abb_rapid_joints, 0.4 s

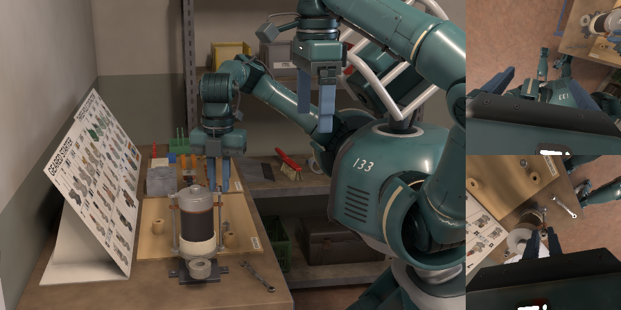R joints 125 24 -97 100 -58 92 5, 390 -57 209, 0 0 -100, -93 36 0, 17. L joints 170 37 -117 93 -27 114 -125, 263 188 417, 0 0 -100, 0 -100 0, 110. Torso joints 257. Base. Camera 502 987 625, -13 -94 -32, -99 14 -1
T_ROB_R: MoveAbsJ [124.7,24.4,-97.4,99.6,-57.9,92.4,4.7], vmax, fine, tool0;
T_ROB_R: g_MoveTo 17.2;
T_ROB_L: MoveAbsJ [170.3,36.9,-116.6,93.0,-27.0,114.1,-125.0], vmax, fine, tool0;
T_ROB_L: g_MoveTo 110.0;
Set_torso [256.6];
Set_base [0.0,0.0,0.0];

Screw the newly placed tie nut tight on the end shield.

T_ROB_R: MoveAbsJ [118.8,24.7,-90.1,99.3,-62.0,97.5,-41.5], vmax, fine, tool0;
T_ROB_L: MoveAbsJ [170.4,36.8,-116.5,92.6,-26.9,114.4,-125.1], vmax, fine, tool0;
Set_torso [254.8];
Set_base [-0.2,-0.1,0.0];
